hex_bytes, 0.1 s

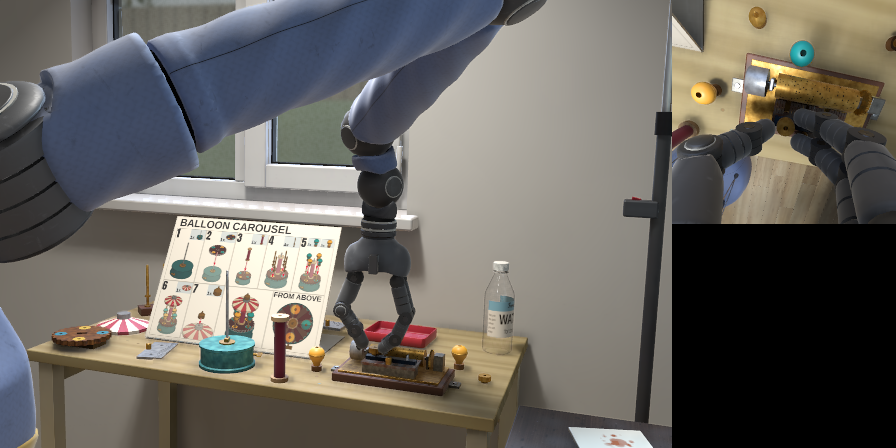R 73 372 1273, -1 100 1, 98 1 -20, 18, tips 0 -21 176, 15 20 178, -15 19 177. Camera 446, 0 14 99, 100 -2 0

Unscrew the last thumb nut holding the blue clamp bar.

8118027F881A809A40DE080080080080080080080081880D
